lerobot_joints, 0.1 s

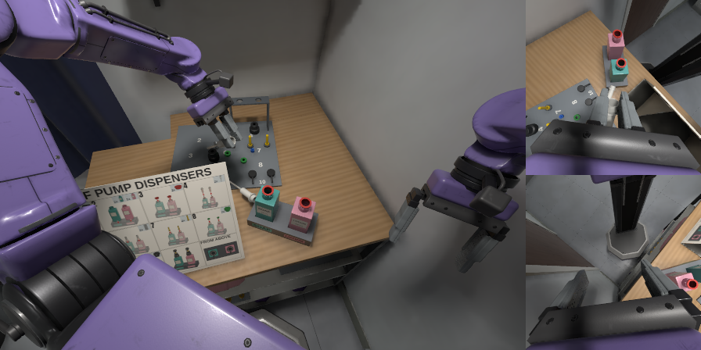R joints 162 -4 14 109 35 -96 41, 361 -146 312, -48 0 -88, 0 100 0, 94. L joints 156 36 -6 101 25 -76 84, 459 302 263, -8 -58 -81, -99 14 0, 21. Torso joints 773. Base. Head 28 54. Camera 114 34 700, 52 27 -81, 46 -89 0
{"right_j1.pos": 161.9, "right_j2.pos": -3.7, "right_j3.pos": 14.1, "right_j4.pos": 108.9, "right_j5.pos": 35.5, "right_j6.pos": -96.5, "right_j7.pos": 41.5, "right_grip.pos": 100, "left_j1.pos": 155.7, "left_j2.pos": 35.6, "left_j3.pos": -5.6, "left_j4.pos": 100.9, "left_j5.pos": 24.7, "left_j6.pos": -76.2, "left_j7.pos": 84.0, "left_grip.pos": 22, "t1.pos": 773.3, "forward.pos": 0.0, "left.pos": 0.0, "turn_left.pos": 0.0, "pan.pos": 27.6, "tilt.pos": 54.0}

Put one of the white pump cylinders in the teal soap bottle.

{"right_j1.pos": 161.8, "right_j2.pos": -3.8, "right_j3.pos": 14.1, "right_j4.pos": 108.7, "right_j5.pos": 35.5, "right_j6.pos": -96.5, "right_j7.pos": 41.5, "right_grip.pos": 100, "left_j1.pos": 149.8, "left_j2.pos": 43.5, "left_j3.pos": 6.2, "left_j4.pos": 96.2, "left_j5.pos": 40.9, "left_j6.pos": -97.9, "left_j7.pos": 89.6, "left_grip.pos": 13, "t1.pos": 773.3, "forward.pos": -0.1, "left.pos": 0.0, "turn_left.pos": 0.0, "pan.pos": 27.6, "tilt.pos": 53.9}
